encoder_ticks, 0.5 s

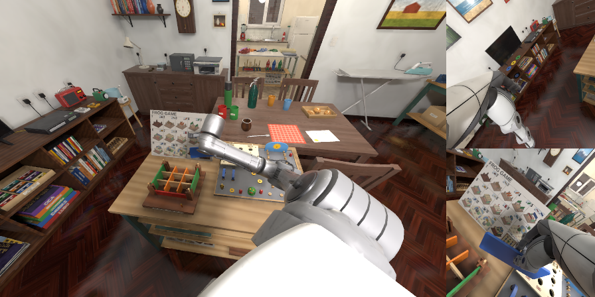R joints 19 42 -17 123 16 -103 66, 586 -375 214, 5 4 -100, 83 -56 2, 1, tips 17 41 134, 26 58 135, 7 59 135, -12 40 67. L joints 119 129 -87 133 -86 84 -137, 353 419 492, -1 0 -100, -97 -26 1, 104, tips 9 10 133, 25 -112 135, 6 -113 135, -11 -113 131. Torso joints 794. Base. Head -42 42. Camera 116 -55 720, 55 -50 -67, -67 -74 0
2268,2526,1852,3449,2230,875,2804,1,17,41,134,26,58,135,7,59,135,-12,40,67,3404,3511,1055,3557,1072,3007,488,104,9,10,133,25,-112,135,6,-113,135,-11,-113,131,794,0,0,2048,1570,2527

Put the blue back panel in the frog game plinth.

2425,2376,1733,3257,2097,795,2950,0,18,55,129,24,51,133,6,53,132,-11,41,67,3405,3513,1055,3558,1074,3007,487,104,9,10,133,25,-112,135,6,-113,135,-11,-113,131,794,0,0,2048,1570,2527
